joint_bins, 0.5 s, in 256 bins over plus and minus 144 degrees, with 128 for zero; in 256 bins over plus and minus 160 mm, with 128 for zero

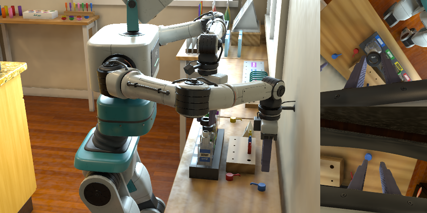R joints 95 40 -101 86 -86 83 -130, 521 -226 106, 0 0 -100, -8 -100 0, 32. L joints 105 -8 -89 88 105 -90 153, 328 -121 209, -1 0 -100, -84 55 1, 37. Torso joints 361. Base. Camera 350 -1473 815, -12 92 -38, 99 12 -2

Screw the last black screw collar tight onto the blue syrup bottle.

128 128 128 128 128 128 128 63 125 128 123 130 125 133 129 57 128 128 128 128
